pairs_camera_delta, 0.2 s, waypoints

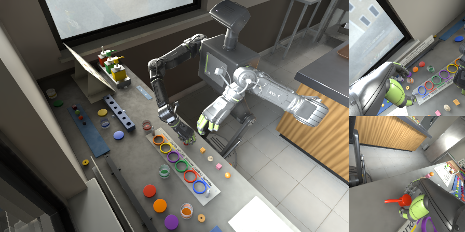R 63 132 1158, 0 69 73, 94 26 -24, 37, tips 15 20 124, 23 73 125, 6 72 125, -10 40 66, -21 39 60. L 135 40 808, -1 69 72, 84 -39 38, 59, tips 15 -10 124, 24 -84 126, 7 -84 125, -10 -40 66, -21 -39 59. Base. Camera 962, 1 -68 -73

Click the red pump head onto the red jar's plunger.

R: position x=+0 y=+0 z=+0 grip=-7 thumb thumb_x=+0 thumb_y=+2 thumb_z=+0 index index_x=+0 index_y=-2 index_z=+0 middle middle_x=+0 middle_y=-5 middle_z=+0 ring ring_x=+0 ring_y=+0 ring_z=+0 little little_x=+0 little_y=+0 little_z=+0 | L: position x=+0 y=+0 z=+0 rotation rx=-0.1 ry=-0.1 rz=+0.1 grip=-1 thumb thumb_x=+0 thumb_y=+0 thumb_z=+0 index index_x=+0 index_y=-1 index_z=+0 middle middle_x=+0 middle_y=+0 middle_z=+0 little little_x=-1 little_y=+0 little_z=-1 | base forward=+0 left=+0 turn_left=+0.0
